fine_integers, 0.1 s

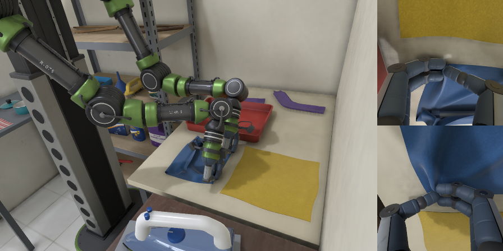R 551 -10 -18, 0 -4 -100, -2 100 -4, 0, tips 0 -9 128, 12 3 130, -12 2 130. L 553 144 -18, 0 -5 -100, 2 -100 5, 0, tips 0 14 127, 12 -1 129, -12 -1 129. Base. Camera 828 -572 592, -45 72 -53, 88 47 -11
55057,-1008,-1762,244,-31372,574,0,0,-918,12832,1152,262,13026,-1152,176,12985,55339,14408,-1796,30896,250,-34,0,0,1415,12729,1151,-108,12900,-1152,-120,12885,0,0,0

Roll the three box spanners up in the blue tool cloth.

54754,-978,-448,252,-31387,573,0,0,-232,12431,1151,-255,12723,-1151,-293,12729,54932,14448,-386,30904,249,-20,0,0,815,12429,1152,292,12700,-1151,280,12685,-7,-9,4
